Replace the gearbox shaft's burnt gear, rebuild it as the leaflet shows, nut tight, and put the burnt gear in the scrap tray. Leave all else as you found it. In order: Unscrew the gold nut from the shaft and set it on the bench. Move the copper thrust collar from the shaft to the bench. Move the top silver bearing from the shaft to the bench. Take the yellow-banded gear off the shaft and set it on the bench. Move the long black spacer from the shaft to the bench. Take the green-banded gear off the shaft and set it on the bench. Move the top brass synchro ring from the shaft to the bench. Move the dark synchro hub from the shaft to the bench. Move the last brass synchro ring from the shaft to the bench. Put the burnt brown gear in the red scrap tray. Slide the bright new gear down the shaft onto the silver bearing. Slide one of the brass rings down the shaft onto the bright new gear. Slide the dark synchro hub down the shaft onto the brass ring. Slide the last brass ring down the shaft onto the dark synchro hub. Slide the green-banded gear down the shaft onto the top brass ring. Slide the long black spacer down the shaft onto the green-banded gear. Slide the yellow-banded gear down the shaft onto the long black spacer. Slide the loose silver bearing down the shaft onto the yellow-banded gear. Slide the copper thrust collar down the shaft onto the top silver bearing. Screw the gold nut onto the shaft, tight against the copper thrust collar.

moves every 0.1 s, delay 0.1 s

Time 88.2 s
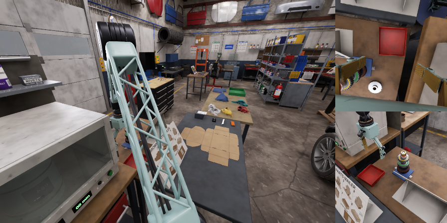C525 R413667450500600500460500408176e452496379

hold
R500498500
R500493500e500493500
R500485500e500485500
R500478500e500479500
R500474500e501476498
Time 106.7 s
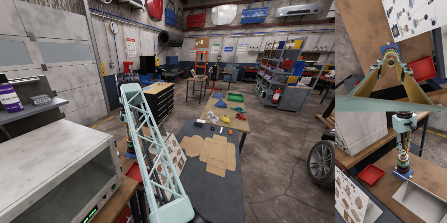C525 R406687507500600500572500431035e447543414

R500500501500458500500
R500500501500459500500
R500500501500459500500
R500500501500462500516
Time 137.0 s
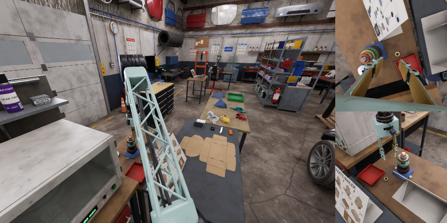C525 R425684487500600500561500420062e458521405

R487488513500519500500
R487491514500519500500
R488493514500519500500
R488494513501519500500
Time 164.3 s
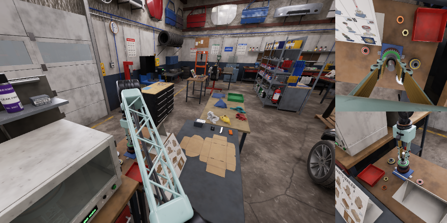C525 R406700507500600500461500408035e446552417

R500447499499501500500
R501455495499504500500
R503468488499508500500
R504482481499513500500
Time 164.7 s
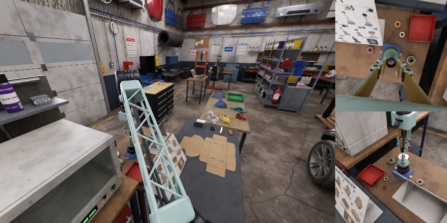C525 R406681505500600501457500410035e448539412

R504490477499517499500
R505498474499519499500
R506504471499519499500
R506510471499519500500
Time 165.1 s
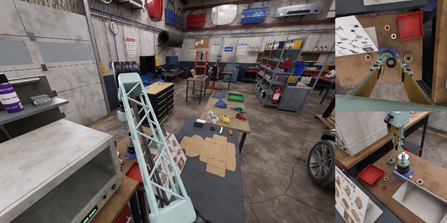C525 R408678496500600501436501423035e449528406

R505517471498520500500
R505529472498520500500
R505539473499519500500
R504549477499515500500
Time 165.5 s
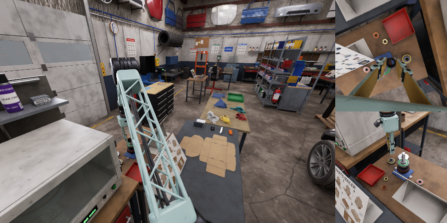C525 R410687484500600500416500445035e449524403

R504553482499512500500
R503557487499509500500
R502557491500507500500
R501557494501504500500
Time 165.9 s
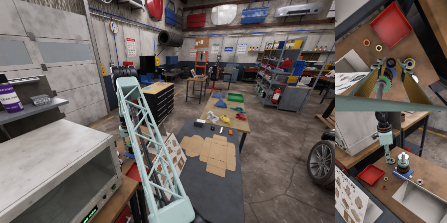C525 R412710476500600499408500460035e445533408

R501557496501502500500
R501552498501501501500
R500545500
R500533501
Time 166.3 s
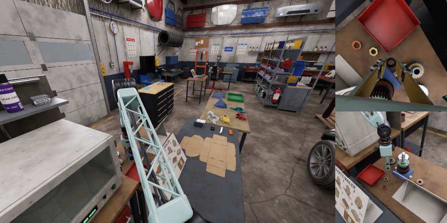C525 R412733475501600499407500463035e442550414

R500524500
R501514500
R500507500501500500517
R500503500
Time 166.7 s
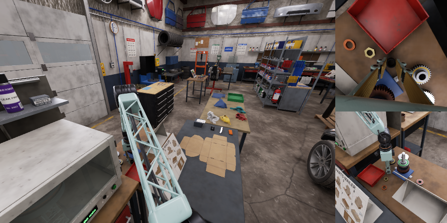C525 R412742475500600500407500463035e440559417

hold
hold
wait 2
R500494500
R500485500
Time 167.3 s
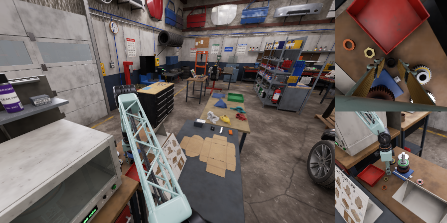C525 R412743475500600500407500463052e440559417

R500471500
R500459500
R500449501500499500500
R500444502
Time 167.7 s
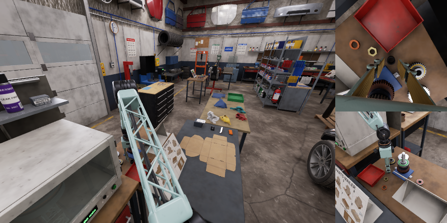C525 R412732475500600501407500463052e442550414

R499443505500497500500
R498442507500495500540
R498443510500493500540
R497444513500491500540
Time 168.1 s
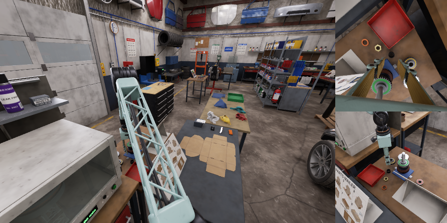C525 R412708477499600503409500459054e445533407

R497449518501488501540
R496454522502485501533
R495464525503483502500
R494474524503483502500
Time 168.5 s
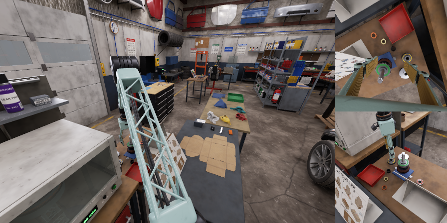C525 R410686484497600505417500444109e450521402

R495483525503483503500
R495489525503484503500
R496494525503484504500
R495497524503484504500
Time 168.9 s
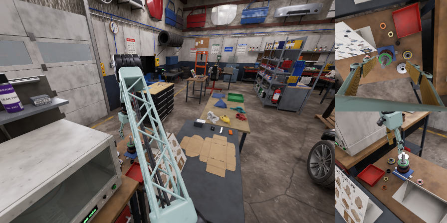C525 R408678494492599507433500425113e453521403

R495501522503484504500
R495506520503486504500
R496514518503488504500
R498523514502490504500
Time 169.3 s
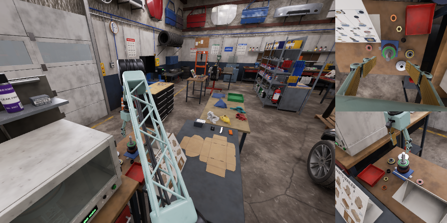C525 R406678503486599507452500412113e455527407

R499539508
R499550503
R499555500
R500553499
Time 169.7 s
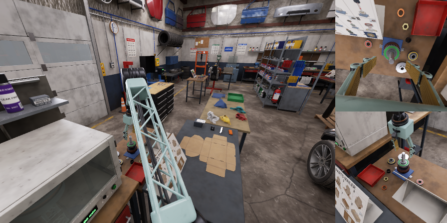C525 R406692507482598506461499408113e455538414

R501545499
R500536500
R500523500
R500514500501500500500
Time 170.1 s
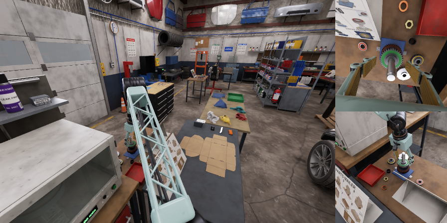C525 R406712507482598507460499408114e453550419

hold
hold
hold
R500500500501500500466
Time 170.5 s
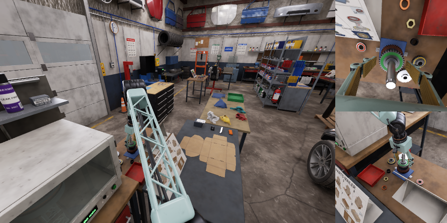C525 R406715507482598507461500408114e452552420

hold
R500500499500500500500
hold
hold
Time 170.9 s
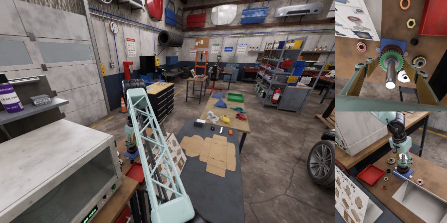C525 R406715507482598508460500408093e452552420

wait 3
R500496500
R500490500
R500477500
R500464501
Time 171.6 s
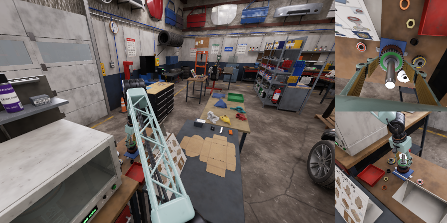C526 R406715507482598508460500408093e453551419

R500451500
R500445500
R500443500
R499447502
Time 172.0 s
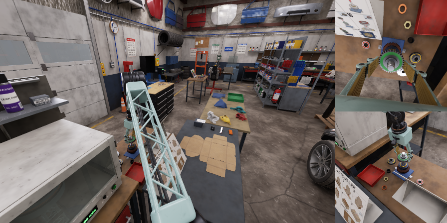C526 R406698507482598508460500408093e454540415

R493455506499502500500
R485464512500505501500
R472480522500509500500
R462495530501513500500
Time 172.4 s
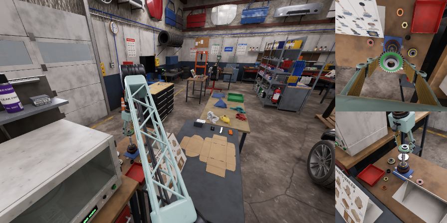C525 R403679509482598508457499410093e455532411

R457510534502514500500
R457520533503514501500
R462531530503512502500
R468541525503510503500
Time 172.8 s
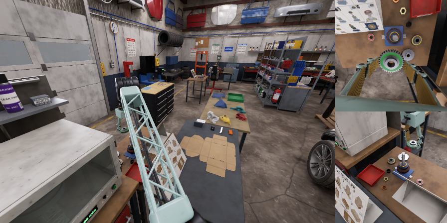C525 R387682522486599509441499420093e444551416

R476549519503508503500
R482551515503506502500
R486553511503505501500
R490555508502503501500
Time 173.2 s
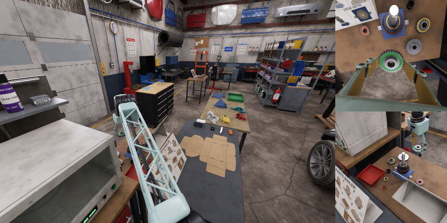C525 R376702530487598512431499427093e436577421

R493556505502502501500
R496555504
R498550502
R500543501
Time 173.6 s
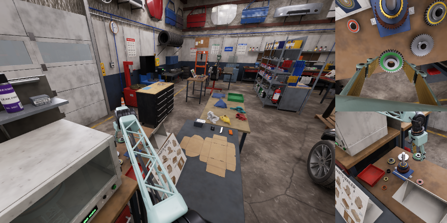C526 R373726533487598513429500430093e434601423

R500532501
R500522501
R500511500
R500507500501500501517
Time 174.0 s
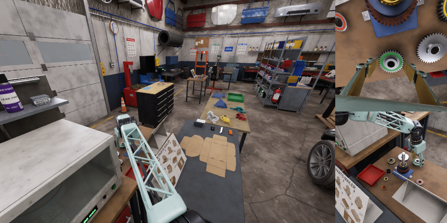C526 R372741533487598514429500430093e434615423

hold
hold
hold
R501502499
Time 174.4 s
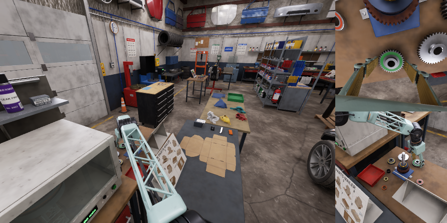C525 R372743533486598515429500430108e434615424

hold
hold
hold
R500494500
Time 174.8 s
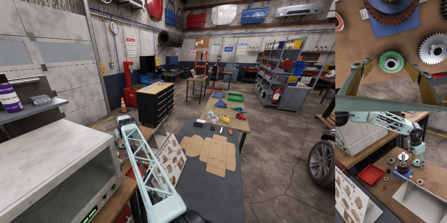C525 R372743533486598514429500430110e434615424

R500485500
R500470500
R500458499
R502447498499500499500
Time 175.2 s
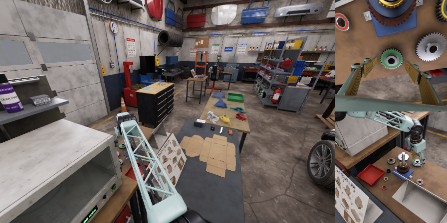C525 R372735533485598515429500430110e434608424

R504442496498499499467
R507441494498498498500
R511442491497496498500
R516443488496495497500
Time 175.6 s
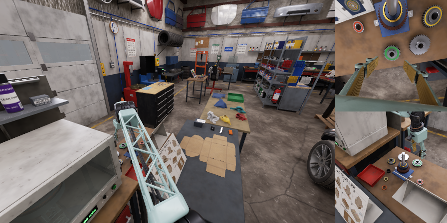C525 R374711531486598515430501429091e435586422

R521447485496493496500
R526452480495491495500
R531456475495489495500
R537464472494488494500
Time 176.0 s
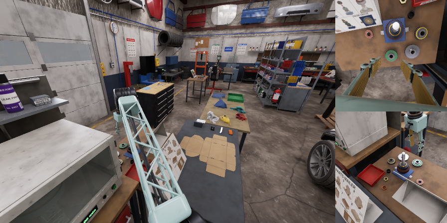C525 R383690524489599510438501421077e439563419

R541471469493487493500
R540483469493487492500
R537493471494488492500
R528509478495491494500
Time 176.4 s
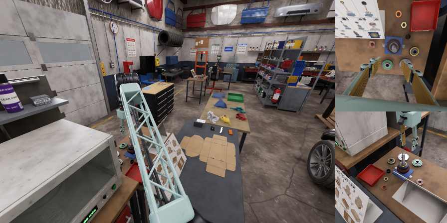C525 R399680512495600504454501411077e446543413

R517526487496494496500
R508545495
R502554498
R501556500
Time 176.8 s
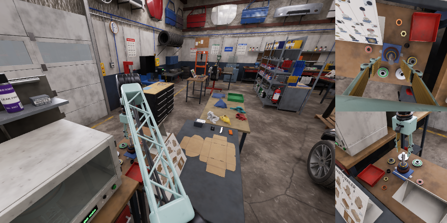C525 R406692507499600500461500408077e448544414

R500554500
R500546500
R500536500
R500523500
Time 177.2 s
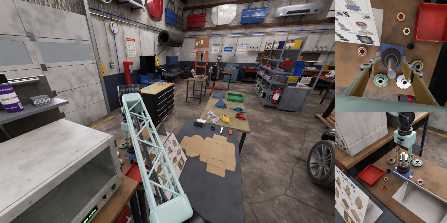C525 R406713507500600499460499408077e445559420

R500514500
R500505500501500500500
R500502500
R500500500
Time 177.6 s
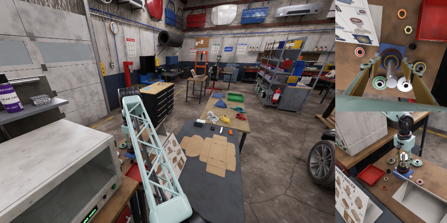C525 R406719507500600499460500408077e444563421

R500500500500500500466
hold
hold
hold
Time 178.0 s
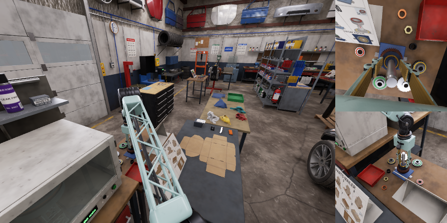C525 R406718507500600500460500408057e444563421

hold
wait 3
R500495500
R500488500
R500476500
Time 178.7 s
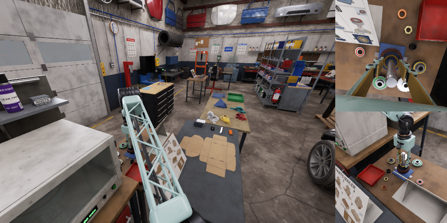C525 R406718507500600500460500408055e444563421

R500465500
R500453500
R500446500
R500444500
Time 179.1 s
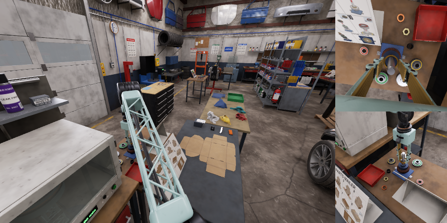C525 R406705507500600501460500408055e446553417

R501447500499501499500
R506457498499504499500
R512468495499508500500
R518482492499513500500
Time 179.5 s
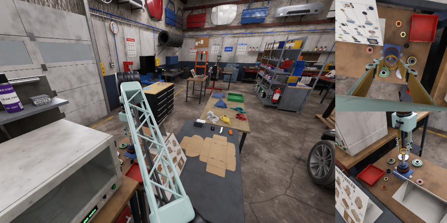C525 R407683507500600501458501409055e448539412

R522490491499516500500
R525499489499518500500
R526504489499520499500
R528511489499520499500
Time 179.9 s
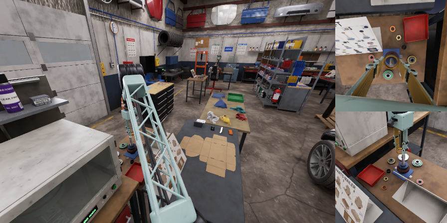C525 R415678503499600501439500420055e454530410

R527518489499520499500
R527528488499519500500
R525539489499519500500
R522549491500516499500
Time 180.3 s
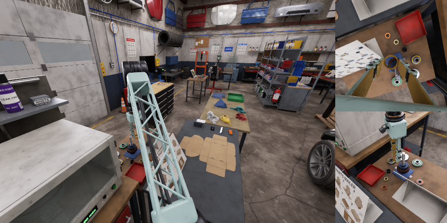C525 R427685498500600500419500442055e459528411

R517553493500512499500
R512556494500509499500
R509557497501506500500
R506559498501504500500
